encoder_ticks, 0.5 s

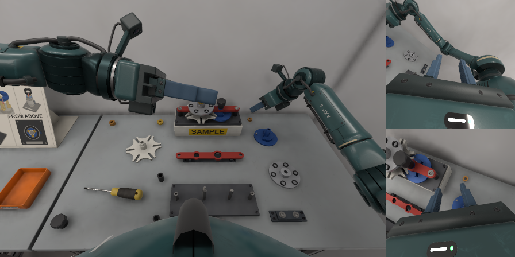R joints 48 30 -29 71 -123 74 -22, 645 -252 136, 45 34 -83, 58 -81 -2, 44. L joints 120 49 -118 127 20 23 -68, 340 -20 402, -7 -98 -18, -84 -4 54, 42. Torso joints 495. Base. Head 0 46. Camera 110 0 565, 70 0 -72, 0 -100 0
2595,2393,1721,2850,643,2893,1802,44,3411,2611,711,3488,2276,2312,1270,42,495,0,0,2048,2049,2569

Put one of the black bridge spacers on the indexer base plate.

2709,2253,1678,2428,585,2711,1708,44,3559,2419,436,3476,2162,2233,1420,42,495,0,0,2048,2050,2568
